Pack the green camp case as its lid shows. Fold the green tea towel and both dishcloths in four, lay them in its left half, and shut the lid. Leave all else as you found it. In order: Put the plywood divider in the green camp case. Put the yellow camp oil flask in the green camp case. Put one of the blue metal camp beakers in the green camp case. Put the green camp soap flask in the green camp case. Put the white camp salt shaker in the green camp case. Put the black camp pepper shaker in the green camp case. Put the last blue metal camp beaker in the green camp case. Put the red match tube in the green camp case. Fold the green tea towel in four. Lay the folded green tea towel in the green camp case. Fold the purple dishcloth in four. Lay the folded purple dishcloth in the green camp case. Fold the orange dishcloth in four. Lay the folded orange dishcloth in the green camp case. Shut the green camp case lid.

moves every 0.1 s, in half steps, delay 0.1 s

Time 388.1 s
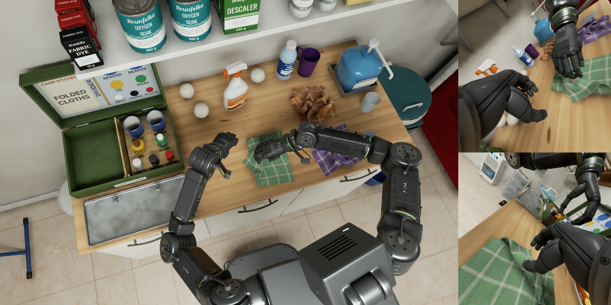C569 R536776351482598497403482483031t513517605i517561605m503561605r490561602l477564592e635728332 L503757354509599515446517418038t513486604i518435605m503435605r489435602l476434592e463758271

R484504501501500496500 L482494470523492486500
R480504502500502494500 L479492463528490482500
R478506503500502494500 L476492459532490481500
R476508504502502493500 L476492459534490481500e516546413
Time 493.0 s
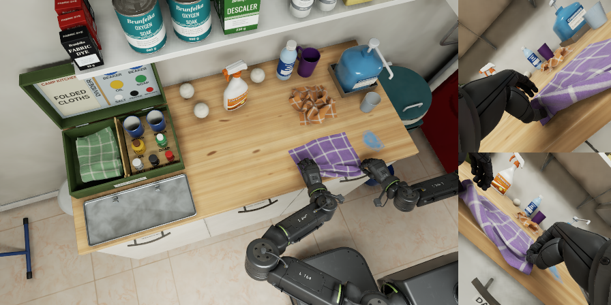C569 R631787349479587545464450579000t513530604i517538604m505539605r490539602l477540592e723754325 L578787346492587549514550414038t513486604i517435605m503436605r489437602l476435592e526739261

Li500501500
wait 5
L499496498
L499490498
L502480499
L502470499
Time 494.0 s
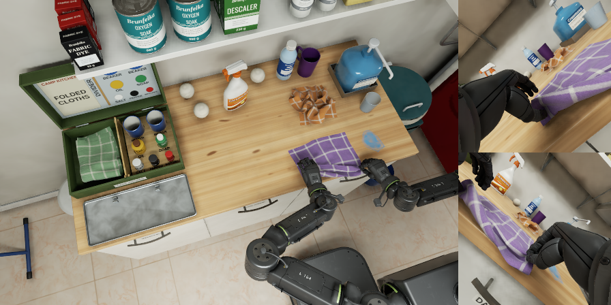C569 R631787349479587545464450579000t513530604i517538604m505539605r490539602l477540592e723754325 L578786346492587549514550414038t513486605i517436605m503435605r489435602l476433591e526739260

L500460500
L499454503
L499460503e496476501
hold
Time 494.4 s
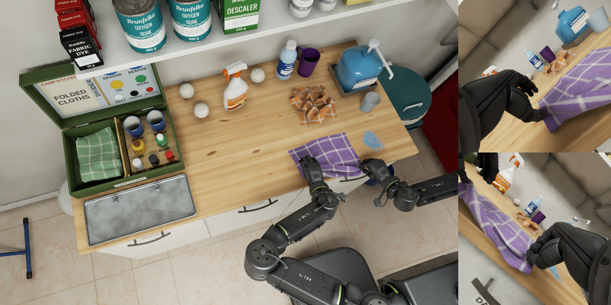C569 R631787349479587545464450579000t513530604i517538604m505539605r490539602l477540592e723754325 L578780346492587549514550414038t513486605i517436605m503435605r489435602l476433591e525737260

hold
hold
L501498497
hold
L499498504496500499500
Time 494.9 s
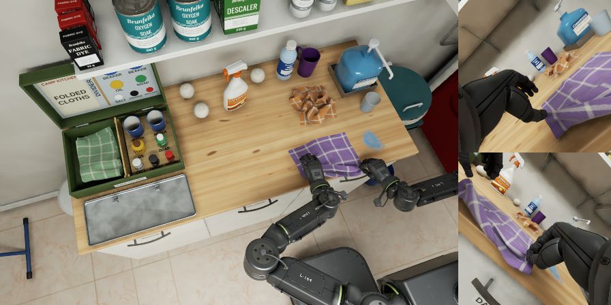C569 R631787349479587545464450579000t513530604i517538604m505539605r490539602l477540592e723754325 L578777346492587549514550414038t513486605i517436605m503435605r489435602l476433591e525734260

L494498513489498497500
L487498525480496496500
L484498535471494495500
L482498542467494494500
